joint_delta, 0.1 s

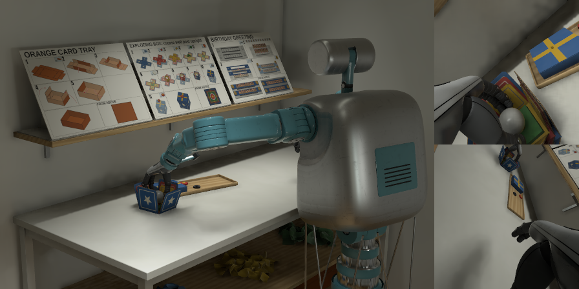R joints 44 37 -21 137 -117 100 172, 416 -165 124, 14 -12 -98, 43 90 -5, 96, tips 15 -27 114, 21 121 115, 4 121 115. L joints 71 97 -80 113 51 -44 59, 449 519 47, 2 1 -100, -93 -37 -2, 46, tips 15 -16 124, 24 -78 125, 7 -78 126. Torso joints 230. Base. Camera -1413 1514 740, 81 -54 -24, -55 -83 1

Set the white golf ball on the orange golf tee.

Rt499499500i500500500m500500500 L501501501501502499498501t500500500i500500500m500499500 B500500500
